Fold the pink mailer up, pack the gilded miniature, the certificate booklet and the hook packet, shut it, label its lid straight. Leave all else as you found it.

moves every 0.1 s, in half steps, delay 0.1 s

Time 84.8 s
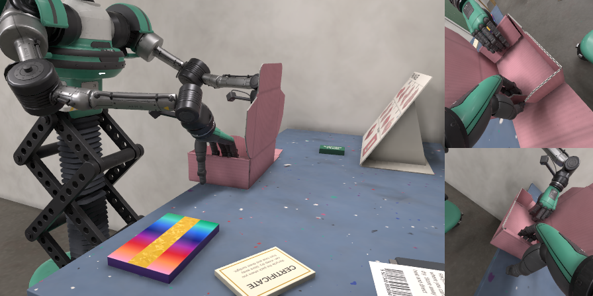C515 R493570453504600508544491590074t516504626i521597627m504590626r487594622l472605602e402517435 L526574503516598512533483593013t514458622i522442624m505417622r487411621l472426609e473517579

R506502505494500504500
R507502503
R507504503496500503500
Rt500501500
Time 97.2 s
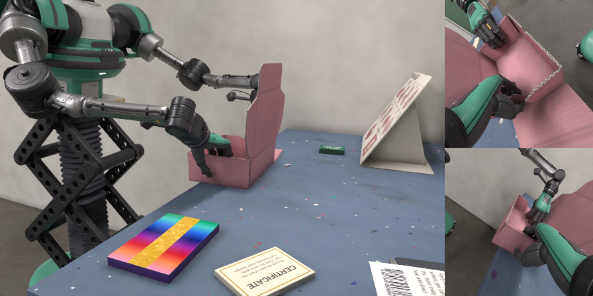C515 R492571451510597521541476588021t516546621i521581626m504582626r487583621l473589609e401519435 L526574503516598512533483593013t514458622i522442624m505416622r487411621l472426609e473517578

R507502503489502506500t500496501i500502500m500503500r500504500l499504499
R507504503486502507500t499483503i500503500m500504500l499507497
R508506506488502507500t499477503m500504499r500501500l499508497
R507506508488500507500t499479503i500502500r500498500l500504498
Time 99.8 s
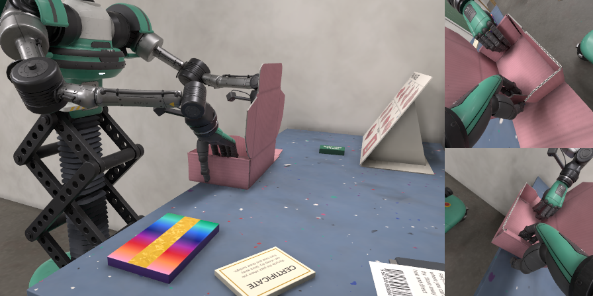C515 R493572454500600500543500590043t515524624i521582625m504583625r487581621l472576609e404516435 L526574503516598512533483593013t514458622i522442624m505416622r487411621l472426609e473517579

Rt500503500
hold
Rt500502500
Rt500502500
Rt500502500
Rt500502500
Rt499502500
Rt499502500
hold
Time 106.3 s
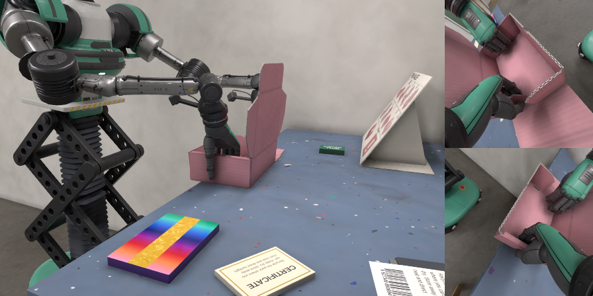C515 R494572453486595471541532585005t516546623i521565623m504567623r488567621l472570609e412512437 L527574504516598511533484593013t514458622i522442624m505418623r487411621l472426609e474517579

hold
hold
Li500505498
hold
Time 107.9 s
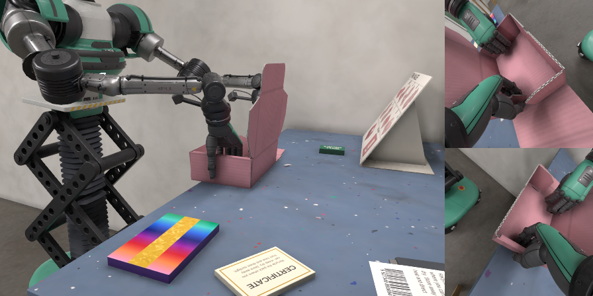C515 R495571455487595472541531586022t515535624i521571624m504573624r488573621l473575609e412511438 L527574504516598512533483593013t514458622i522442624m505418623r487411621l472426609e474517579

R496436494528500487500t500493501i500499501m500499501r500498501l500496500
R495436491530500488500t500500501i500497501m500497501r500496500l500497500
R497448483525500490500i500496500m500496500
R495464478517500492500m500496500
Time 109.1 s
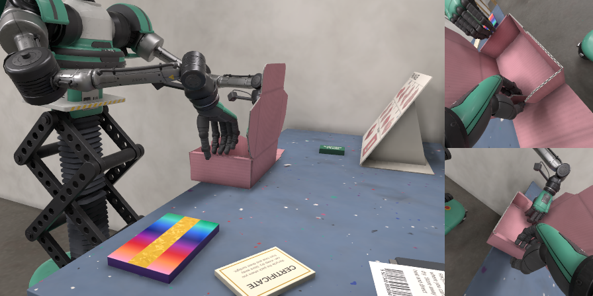C515 R494557450501600500543499590029t515524624i521568624m504568623r488570622l473572609e404511432 L527573504516598512533483593013t514458622i522442624m504416623r487411621l472426609e474517579

R499540493i499502501m499503503
R499540493i499503502m499504504
Ri500505502m499505505
R498540490i500506503m499506506
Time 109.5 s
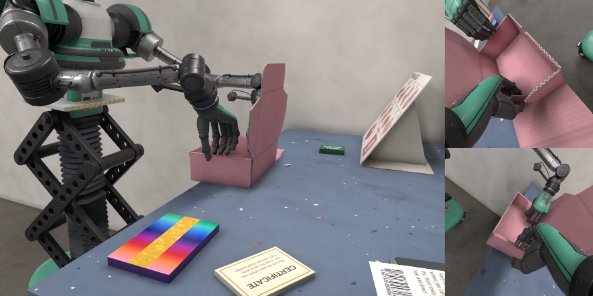C515 R494557451502600501543498590027t515524624i521566624m504566622r488570622l473572609e404512432 L527573504517598512533483593014t514458622i522442624m504416623r487411621l472426609e474517579

Rm499508506
Ri500504501
R497536488t500498500i500502499m499513508r500503500l500503500 Lt501493497i500504499m500497501
R497528488t500492500i500506499m499522508r500509500l500508500 Lt500498499i500501499m500499500
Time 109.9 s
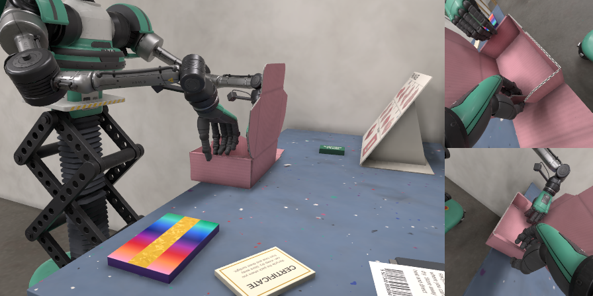C515 R494557451503600501543498590029t515524624i521572627m504564621r488570622l473572609e404512432 L527573504517598511533484593014t514458622i522442624m504416623r487411621l472426609e474517579

R496518489t500487500i500511499m499531507r500513500l500513500 L503508499t500501500i500499500
R499498493t500487500i500511499m499534505r500512500l500510500 L504506502502500501500t500501500i500498500r500498500l500498500
R501480498497502505500m499534504e502484492 L504504506500500500500t500502500i500498500m500497501r500497500l500497500
R507464510498510504500i500503500m500515499l500503500 L505500509498502499500t500502500i500497500m500495501r500496500l500496500
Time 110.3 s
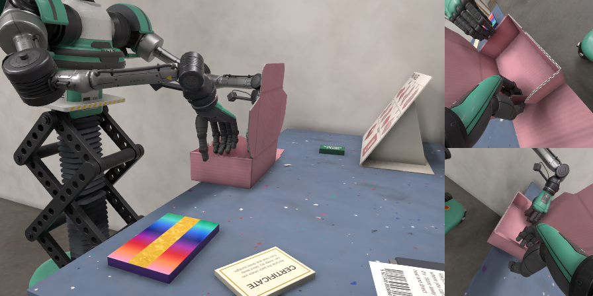C515 R493557450502600501543499590046t515515624i521580626m504573624r488580622l473582610e403512431 L527574504517598512533483593015t513459623i522442624m504417622r487411621l472426609e474517579

R508456517497518501500m500491498 L503498512498502499500t500508501i500491501m500491502r500494500l500494500
R509468528500530500500m501485498 L502490510498500499500t501522502i500482502m500486502r500491500l500491500
R512480532500538500500m500487499 L501482507498500499500t501527502i499479502m500482501r500490500l501489500
R513488533500542500500 L501466503i499484501m500485501l501494500
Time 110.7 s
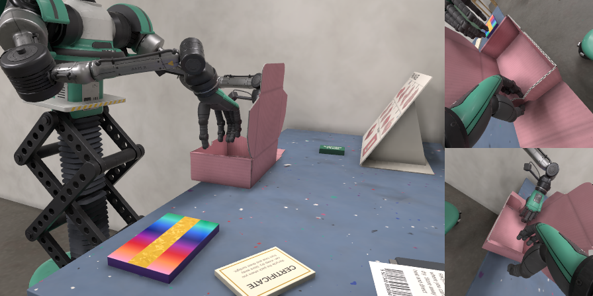C515 R495549453500600499555500584064t515509624i521585625m504591626r488585622l473587610e402509429 L528573506517598510533485593033t514468624i522432625m504408624r487404621l472418610e474518582

R515490534500542500500 L501454503t501512500m500496501l500497500
R511492527500534500500 L498444504497496505500m500503501r500501500l500501500
R507494519500522500500 L495440506495494511500m500507500r500503500l499500500
R502498510500512500500 L493438510490490517500t500501500i500499500m500506500r500504500l499499499
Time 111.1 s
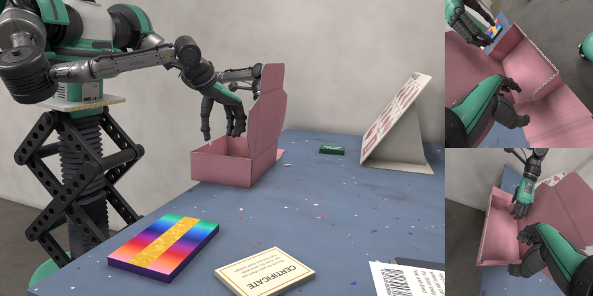C515 R498547459499600499576501565061t515509624i521585625m504585626r488585622l473587610e400510429 L528564506516598509533486594067t515489625i521417626m504397625r487397621l473412609e475516584

R500500504 L490440513488488521500t500501500m500505500r500504500l500501500
L490456511492490518500m500505500r500504500
L494470508494494513500m500505500r500505500
L496486505497498507500m500505500r500505500
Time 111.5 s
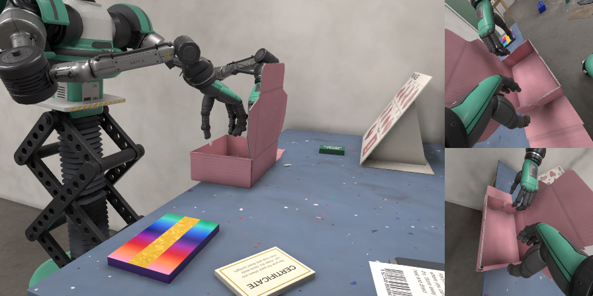C515 R498547461499600499580501560061t515509624i521585625m504585626r488585622l473587610e400510429 L525552508503600503527497596065t515490625i521416626m504404625r487402621l473413609e476515588

Lm500504500r500505500
Lm500504500r500504500
Lm500504500r500504500
Lm500505500r500504500
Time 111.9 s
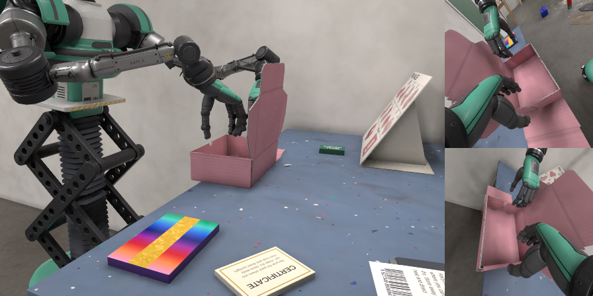C515 R498547461499600499580501561061t515509624i521585625m504585626r488585622l473587610e400510429 L525550509500600501526499597063t515490625i521416626m504409625r487408621l473413609e476515588

Lm500505500r500505500
R497498501 Lr500505500
R496496500 L497498501
hold
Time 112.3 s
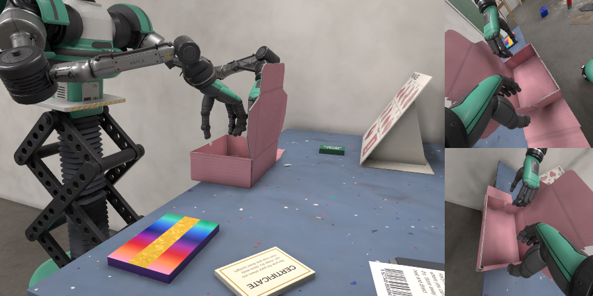C515 R498547461499600499580501561061t515509624i521585625m504585626r488585622l473587610e400510429 L525550509500600501526499597060t515490625i521416626m504415625r487413621l473413609e476515588

hold
hold
R502506510501508498500t500498500i500502500m500502500r500503500l500503500 L498500504500490500500t500503500i500497500m500497500r500497500l500497500
R507516519501516498500t500495500i500505500m500504500r500505500l500504499 L496498509498480499500t500509500i500491500m500491500r500491500l500495499
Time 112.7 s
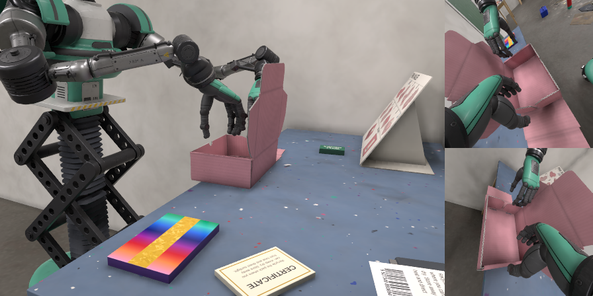C515 R498546461499600499580501561061t515509624i521585625m504585626r488585622l473587610e399510428 L525550509500600501526499597060t515490625i521416626m504416625r487415621l473413609e476515588

R510536527500522500500l500504499 L493498519496468500500t500514500i500486500m500486500r500486500l500491497
R512552530500524500500 L491496524494458499500t500517499i500483499m500483500r500483500l499487494
R511568527500522500500 L492498527495450497500t500514498i500487498m500486500r500489500l499488494
R510574520500518500500 L490498526495446497500r500493500l500492496e474520565
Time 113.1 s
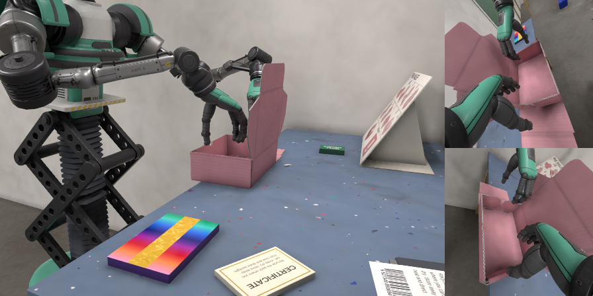C515 R500553466500600499588501548069t515504624i521589625m504589626r488589622l473592608e399514430 L523550512501600499504501600087t515504625i521401626m504402626r487402621l473404607e473519597

R507574514500512500500 L489496528494444499500r500496500l499494497
R504566511501508498500 L489496528494444499500
R501554507499506497500e498512510 L489496528494446499500
R501544503498504499500 L488498525494448499500
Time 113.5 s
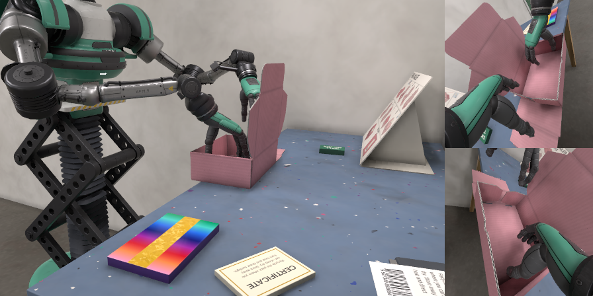C515 R501568469499600500592500539070t515504624i521590625m504589626r488589622l473592608e399519434 L521549518504600496464505593096t515512623i521398626m504394626r487393621l472396602e467523610

R500534500 L490498522494456499500
R500532500 L494500517496466498500
R498530499m500501500 L498500510500480500500
R496534498t501501500m500503500
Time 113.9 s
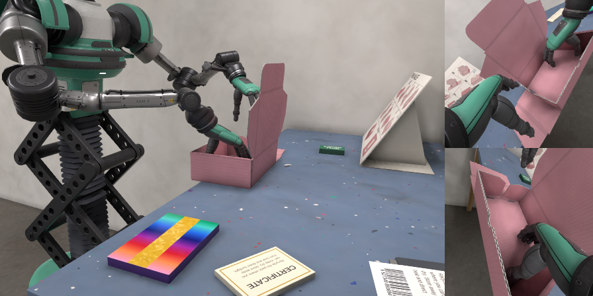C515 R502574470501600499593500538070t515504624i521590625m504588625r488589622l473592608e400521436 L520548522507600493438510578096t515512623i521398626m504394626r487393621l472395602e462526615

R495536497t501502501 L504502497500498500500
Rt501503501m501504501
Rt501504501m501504501
hold
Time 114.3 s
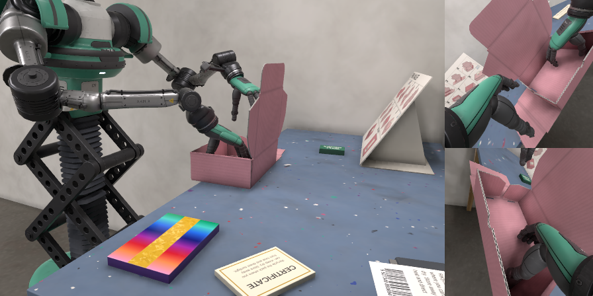C515 R502574470501600499593500538072t514502624i521589625m504588625r488589622l473592608e400521436 L519548523508599493433510574096t515512623i521398626m504394626r487393621l472395602e461526616

Rt502505501
Rm500504501
Rt502506501 L506502496
Rm500504501 L509504495
Rm500505501
Rt502507500
hold
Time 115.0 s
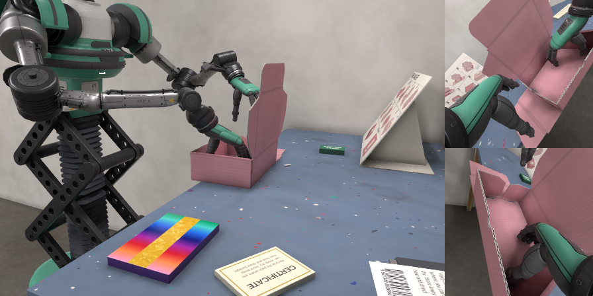C515 R502574470501600499593500538071t514502624i521589625m504588625r488589622l473592608e400521436 L520548523508599493433510574096t515512623i521398626m504394626r487393621l472395602e461526615

hold
hold
Rt502508501 L498508508498494499500
L492516523495488496500
L483528545492478489500
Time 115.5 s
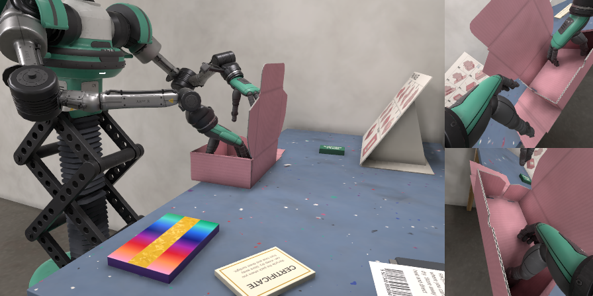C515 R502574470501600499593500538072t515503624i521590625m504589625r488589622l473592608e400521436 L519549524508599493432511573096t515512623i521398626m504394626r487393621l472395602e461527616

Rm500505502 L477536560490468484500
Rt502509501 L470542570487464481500
Rt503509501i500499500 L467544571485462480500
L466550564486466478500
